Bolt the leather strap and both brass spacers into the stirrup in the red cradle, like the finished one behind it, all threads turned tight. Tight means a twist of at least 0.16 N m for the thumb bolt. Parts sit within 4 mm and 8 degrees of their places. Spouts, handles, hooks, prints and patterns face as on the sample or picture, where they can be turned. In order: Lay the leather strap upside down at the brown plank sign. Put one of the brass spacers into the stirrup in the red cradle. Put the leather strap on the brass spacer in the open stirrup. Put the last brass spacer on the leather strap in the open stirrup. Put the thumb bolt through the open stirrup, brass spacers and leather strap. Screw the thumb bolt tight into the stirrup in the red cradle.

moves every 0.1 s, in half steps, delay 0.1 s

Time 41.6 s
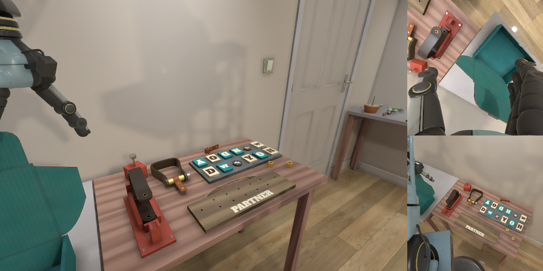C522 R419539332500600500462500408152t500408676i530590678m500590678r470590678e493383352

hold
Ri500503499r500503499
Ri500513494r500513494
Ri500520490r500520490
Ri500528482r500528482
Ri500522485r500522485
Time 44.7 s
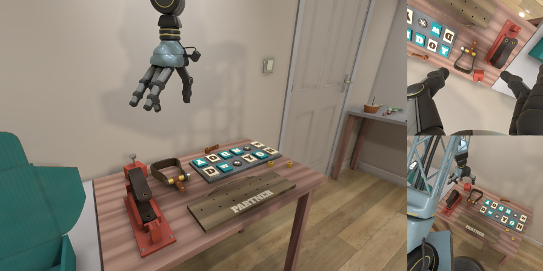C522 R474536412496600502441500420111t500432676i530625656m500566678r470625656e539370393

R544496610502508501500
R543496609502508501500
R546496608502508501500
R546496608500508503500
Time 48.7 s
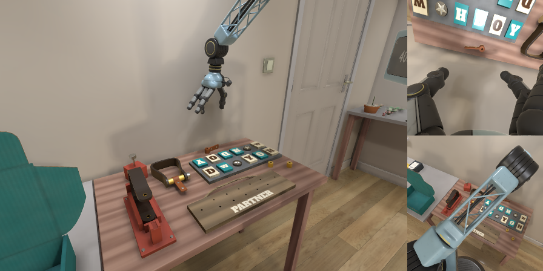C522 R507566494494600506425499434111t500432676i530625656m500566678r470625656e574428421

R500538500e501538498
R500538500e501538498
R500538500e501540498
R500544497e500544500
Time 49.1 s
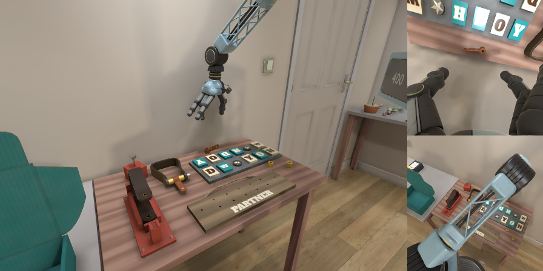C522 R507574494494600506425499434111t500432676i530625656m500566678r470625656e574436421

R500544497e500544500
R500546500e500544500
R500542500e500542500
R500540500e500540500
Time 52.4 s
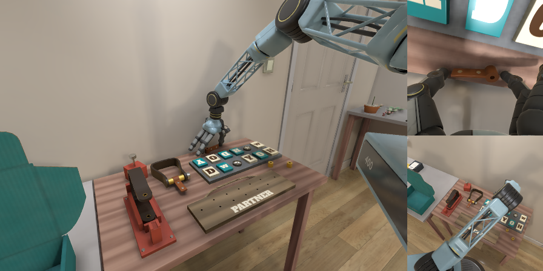C522 R507620495491599510424500435111t500432676i530625656m500566678r470625656e572477422

hold
Rt500504500m500497500
Rt500508500m500494500
Rt500511500m500490500
Rt500510500m500489500
Rt500507500m500490500
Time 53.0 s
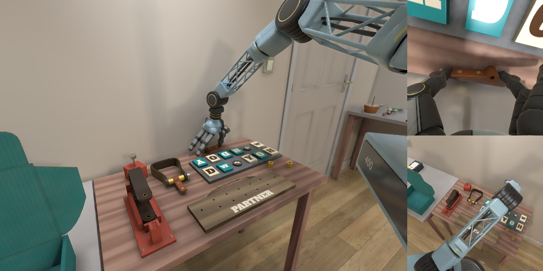C522 R507620495491599510424500435096t500440676i530625656m500559678r470625656e572476422

Rt500495500i500499501m500498500r500499501
Rt500499500i500496504m500493500r500496504
Rt500503501i500493506m500489500r500493506
R501496498t500506501i500493506r500493506
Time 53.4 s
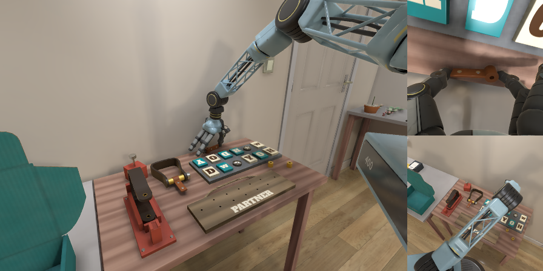C522 R507620495491599511424500435095t500437676i530622659m500556678r470622659e572476422

R501484498t500511500i500492506m500487499r500492506
R501468491500502500500i500492506r500492506
R502450477500506500500i500492506r500492506
R500448448500516500500t500509500i500492505r500492505
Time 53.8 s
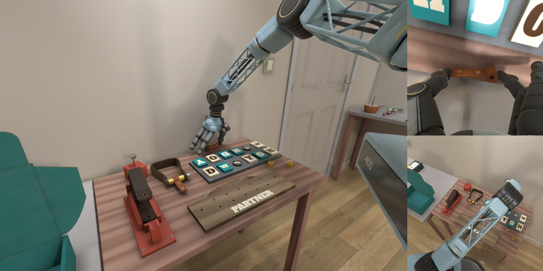C522 R507615493491599511423500437094t500439676i530613667m500556678r470613667e573471420

R496458419499528502500t500508500i500492505r500492505
R492476394497538500500i500492505m500486499r500492505
R493486385498542499500i500492505r500492505
R494488385498544499500
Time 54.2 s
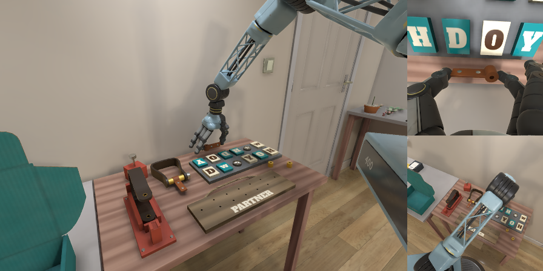C522 R506609475493599513410499456094t500439676i530603673m500556678r470603673e565453411

R495490386498546499500
R495492386498546499500
R495494386498544499500
R493494385498544499500
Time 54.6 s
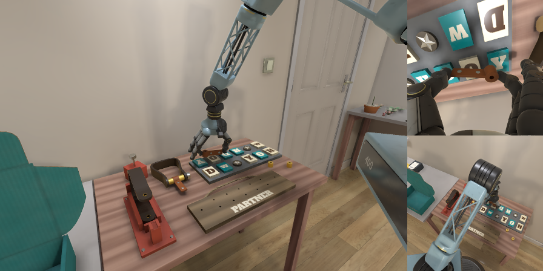C522 R505607452497599514401499487094t500439676i530600675m500555678r470600675e550441396

R495496386498542499500
R493498385498538499500
R495500386498536499500
R495500386498532499500
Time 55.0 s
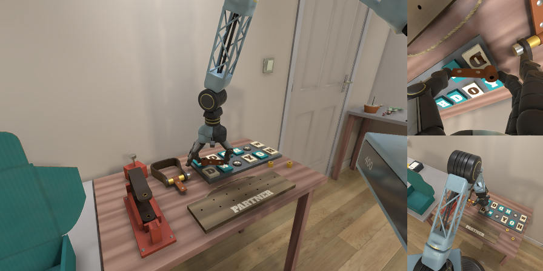C522 R504606429500599514401498515094t500439676i530600675m500555678r470600675e536433381

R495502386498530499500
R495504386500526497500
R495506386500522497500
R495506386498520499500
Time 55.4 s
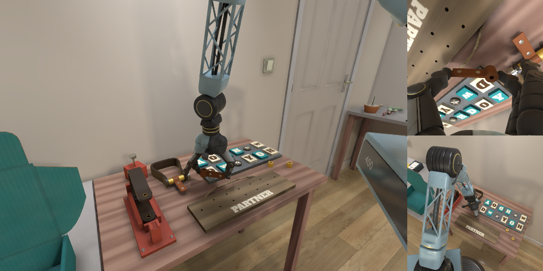C522 R504607406504599514406499533094t500439676i530600675m500555678r470600675e524429365

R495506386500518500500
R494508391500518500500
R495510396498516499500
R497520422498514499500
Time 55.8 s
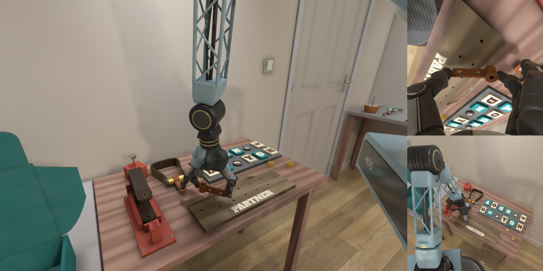C522 R503609384505599513411499545094t500439676i530600675m500555678r470600675e514428349

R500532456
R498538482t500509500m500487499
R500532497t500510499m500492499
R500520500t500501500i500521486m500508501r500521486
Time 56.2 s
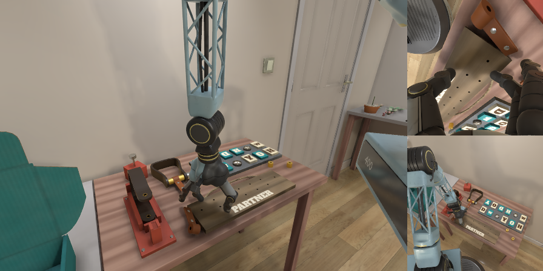C522 R503615378506599513412499548069t500448676i530600675m500540677r470600675e508433346

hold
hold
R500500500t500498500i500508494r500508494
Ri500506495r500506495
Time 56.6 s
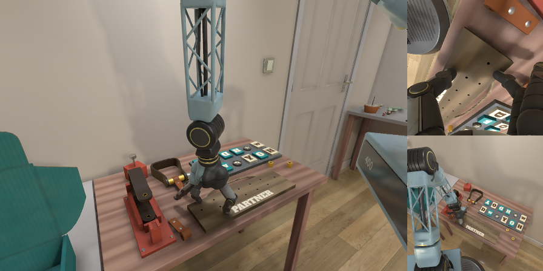C522 R502616378506599513412499548079t500448676i530620661m500550678r470620661e507434347

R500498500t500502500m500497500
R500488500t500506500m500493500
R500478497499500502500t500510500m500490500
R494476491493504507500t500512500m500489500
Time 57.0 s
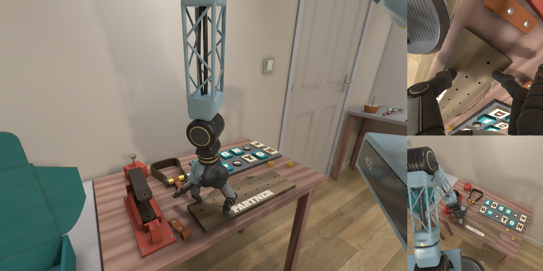C522 R502614378506599512412499548070t500452676i530624657m500544678r470624657e509432346

R489478485488506514500t500512500m500488500
R488480486486506517500t500512500m500488500
R487486484484506518500t500502499m500497499
R487492481483506517500t500506498i500498502m500492498r500498502
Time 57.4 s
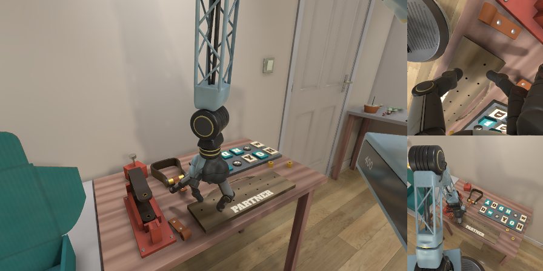C522 R500610374496600504414495551045t500464676i530625657m500532678r470625657e521427358

R487498481482508519500t500502500i500500499m500498500r500500499
R486500482483508520500t500501500m500500501
R486502482483508520500t500503500i500499500m500497500r500499500
R487502481483506520500t500501500i500503497m500499500r500503497
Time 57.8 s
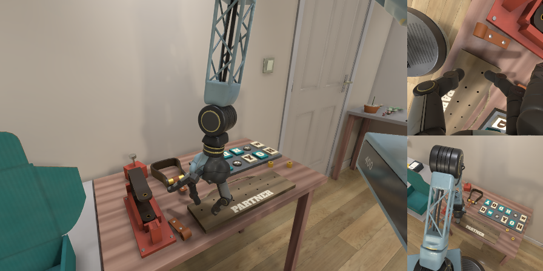C522 R497610370484599494418490556042t500465676i530620661m500530678r470620661e534429374

R487502481483508520500t500500501m500499500
R486502478482510522500t500503499i500505496m500496499r500505496
R483502476481510523500t500501500i500505495m500501500r500505495
R482502477481510526500t500502500i500504496m500498500r500504496e593558598
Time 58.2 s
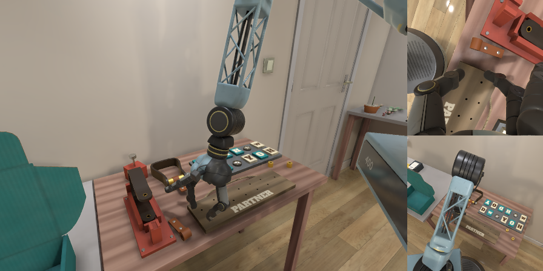C522 R493610366470594485423486562037t500467675i530621660m500527677r470621660e549435391

R482502477481512526500i500504496m500502501r500504496e590564591
R483504473479512527500i500503497r500503497e589574588
R479504468477516533500i500503497r500503497
R475504463475518536500e601614596
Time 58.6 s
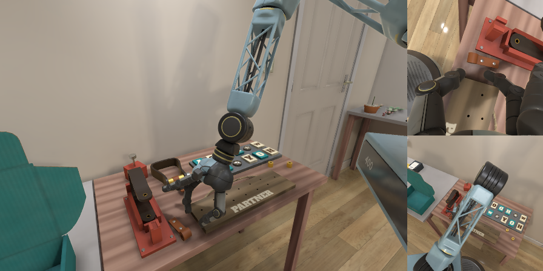C522 R489611360453585476432482571038t500468676i530620661m500529678r470620661e565449408

R479504468478518531500i500503497r500503497e586608579
R483502476484512523500i500503497r500503497e565586554
R492502487491506513500i500506494r500506494e544554531
R498500496e524526515
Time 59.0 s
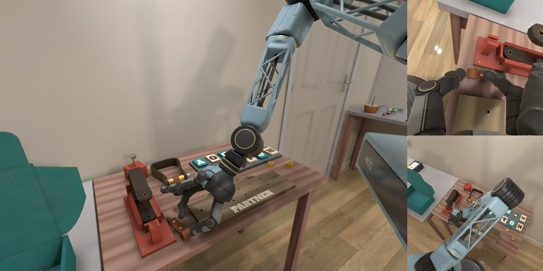C522 R485611355438573472441480578038t500468676i530618663m500529678r470618663e577464419

Re511510505
hold
hold
R500510500500502503500
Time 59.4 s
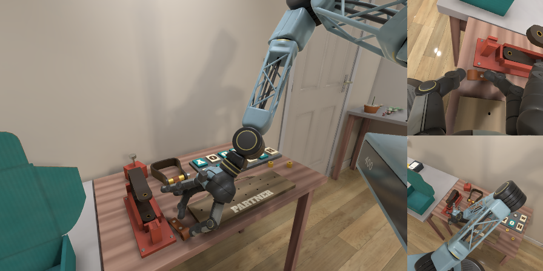C522 R485611355437573472442480579038t500468676i530619662m500529678r470619662e578465419

R498522499502502504500
R500536497503502502500
R498540499505500503500
R498534499
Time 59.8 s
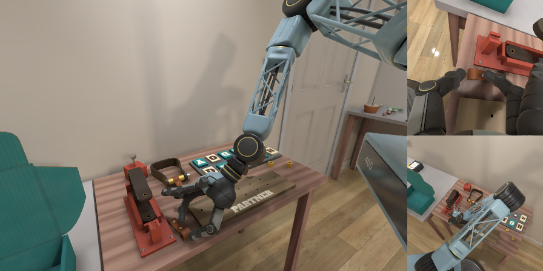C522 R485617355435572474443477579038t500468676i530619662m500529678r470619662e575472421

R500524500
hold
hold
R499506502
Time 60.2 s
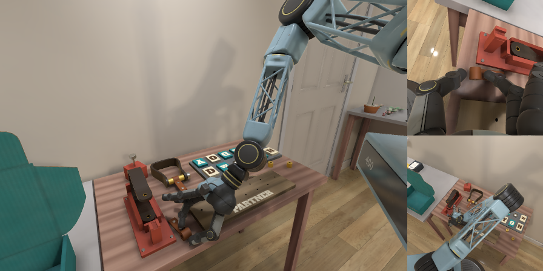C522 R485619355435571474443477579036t500470675i530619662m500529678r470619662e575475422

hold
Rt500497501
R500504503t500501501m500496500
R500500503t500505501m500493500
R502498504t500508501m500490500
R500498503t500511501m500489500
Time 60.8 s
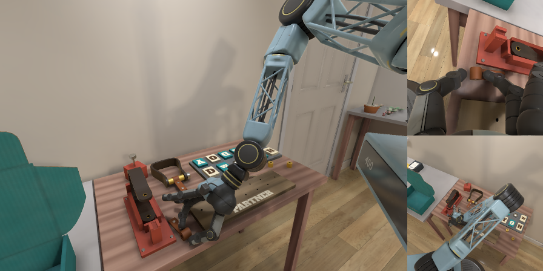C522 R485619355435571474443477579030t500472676i530619662m500525678r470619662e575474422

Rt500501500m500497499
Rt500503498i500504497m500493497r500504497
R500502500501500498500t500505497i500499500m500489495r500499500
R500500500i500495504m500490496r500495504
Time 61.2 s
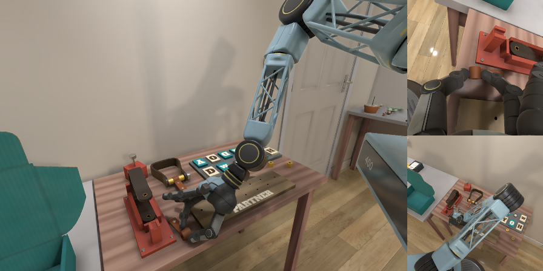C522 R485619355435571474443476579022t500476676i530620661m500521678r470620661e574474422

R500498500i500492506m500490497r500492506
R500492500i500492506r500492506
R499484502i500492506r500492506
R498478503t500503499i500492505m500496499r500492505
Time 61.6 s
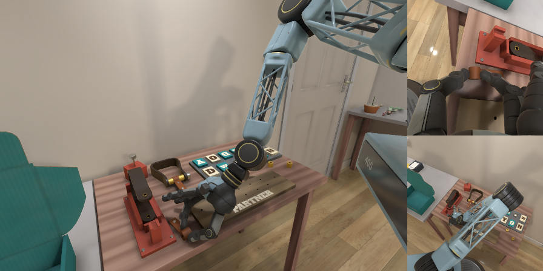C522 R485618355435572475443476578020t500476675i530612667m500520677r470612667e574472421

R498476503i500496502m500497499r500497502
R498480503i500502499r500502499
R499488502i500501499r500502499
R499494502m500495499r500502498
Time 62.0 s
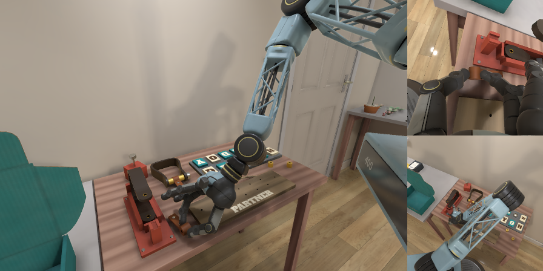C522 R485614356435572475443476578021t500476675i530610669m500520678r470609669e575468420

R500498500i500504497r500503498
hold
Rr500500499
R500498500r500502498
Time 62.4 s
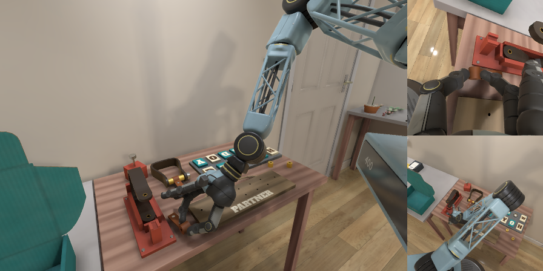C522 R485613356435572475443476578021t500476675i530610669m500520678r470613667e576468420

R502492504
R504484508500502500500r500497502
R510470517501504498500
R515460523503508495500
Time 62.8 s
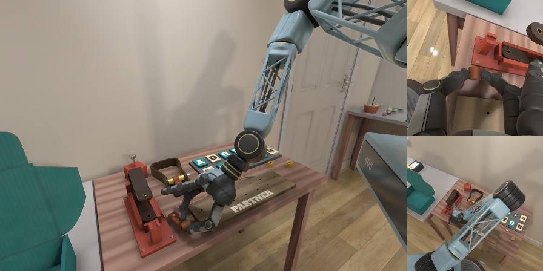C522 R485611357435572475443476579021t500476675i530613667m500520678r470612667e578464419

R519464528509516487500m500494498
R521476525512526479500r500498501e420394426
R517486524515530476500t500504499i500501499m500493498r500498501
R517492522513530475500t500505499i500499500m500491497r500496502
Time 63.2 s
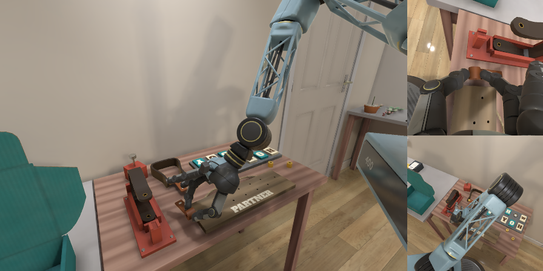C522 R489605362440579488452477584021t500476675i530613667m500520678r470607670e568446406

R515496520513530475500t500506498i500498501r500494503
R513500519511530474500t500507498i500499501m500489496r500493504
R512500518510530475500i500501499r500493504
R512500518507528476500t500508498m500489496r500494503
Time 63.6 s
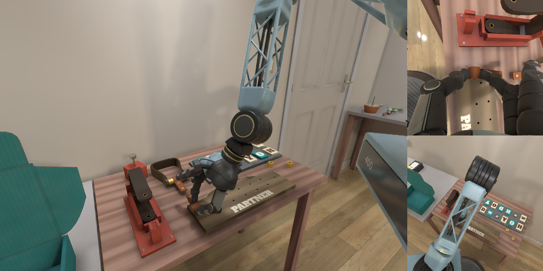C522 R493605367453588505466477591019t500477676i530606671m500519678r470601673e549433389

R511500515507526476500i500502499
R510500517505526476500r500497501
R510500514503524478500
R508500513502520480500
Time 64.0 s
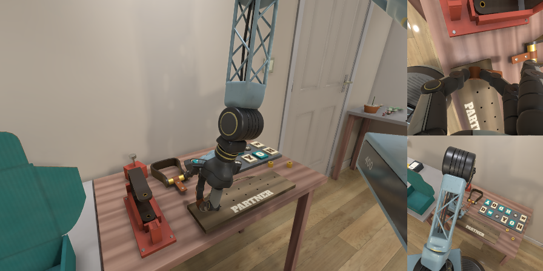C522 R495605371469594514479479595019t500477676i530606672m500519678r470596676e537426373

R506500512503518482500
R506500512500518483500
R508500513500520483500
R505500513500518483500
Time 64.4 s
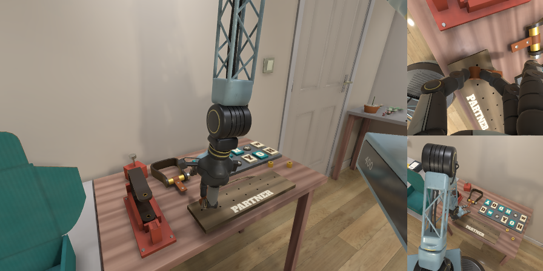C522 R497605373482597518489480597019t500477676i530606671m500519678r470595676e527423359

R505502511500516486500
R505502511500516486500
R507502510499516487500t500506498i500501499r500499500
R503500510499514487500
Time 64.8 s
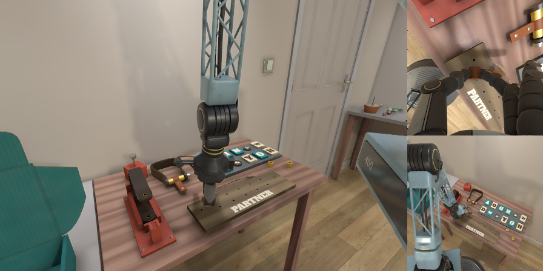C522 R499605376493598518499482598019t500477676i530607671m500519678r470595676e517424344

R506500509498514486500
R506500512498514486500t500507498
R507502515497518483500m500488496e436538410
R508502520495524479500t500506498m500490497e436548420
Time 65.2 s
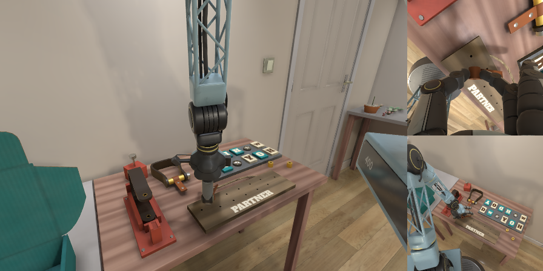C522 R500605378503599516507483598019t500477676i530603674m500519678r470594676e506429328

R511502523493528478500t500505498m500491497r500501500e442552437
R513502524490532476500t500506498m500490496e449554464
R518504533486540471500t500507498m500488496e447568492
R521504542481548464500e443584518
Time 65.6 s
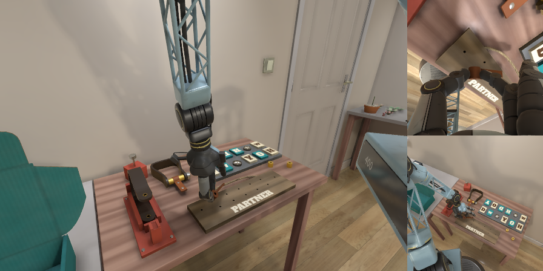C522 R502605382521597508525487596019t500477676i530603674m500519678r470595676e495439320

R524506546477554464500
R525506545473554466500
R526508546469554471500
R526508543467552474500
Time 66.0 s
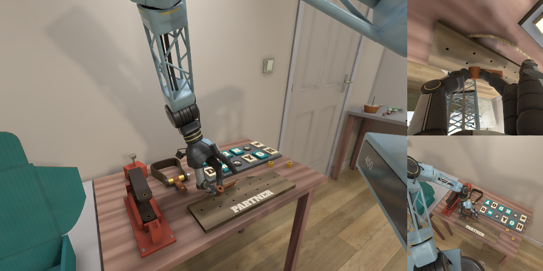C522 R508606390542589481556491582019t500477676i530603674m500519678r470595676e487457333

R524506539471546479500
R521506529474538484500
R515504520481526492500
R511502513488516496500
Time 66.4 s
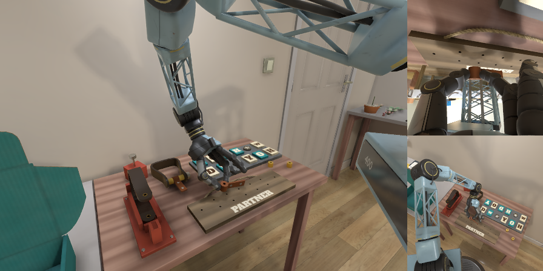C522 R512607396543576452577496563019t500477676i530603674m500519678r470595676e488470352

R504500505496508499500m500489496
Rt500505498m500493497
R500500500500500500500t500504499i500508495m500495498r500504498
Ri500510494r500508496
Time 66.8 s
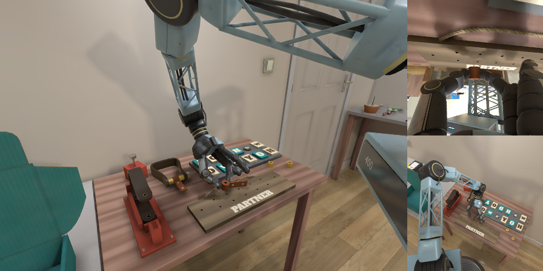C522 R513607397541574448580497559019t500477676i530603674m500519678r470595676e488471355

R500500500i500510493r500509495
R500506500498500499500r500508496
R499512502
R498524503496500495500
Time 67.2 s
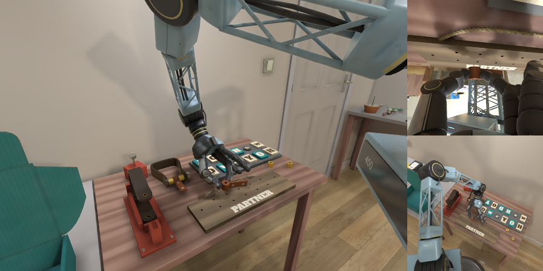C522 R513608397542574447580497559020t500477676i530610669m500520678r470605671e488472356

R495532504495500494500i500505496r500502499
R497534500495500494500
R499528502
R502520501498500499500
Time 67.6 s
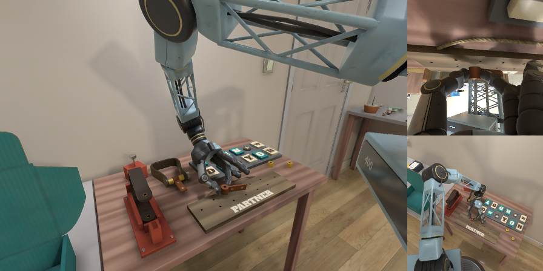C522 R512613398545570445580496560020t500477676i530609669m500520678r470607670e487480358

R499512502
R500506500
R500502500
hold
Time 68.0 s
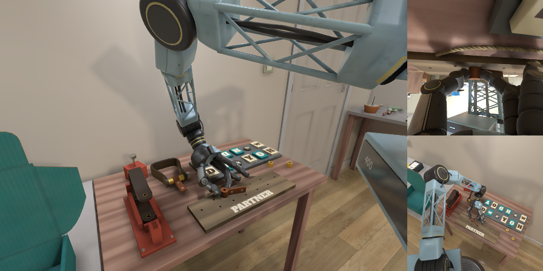C522 R512616398545570444580496560020t500477676i530609669m500520678r470607670e487481359

hold
hold
Rt500502499i500504497m500496499
Rt500501500i500501499m500499500
Rt500499500i500501500m500501500
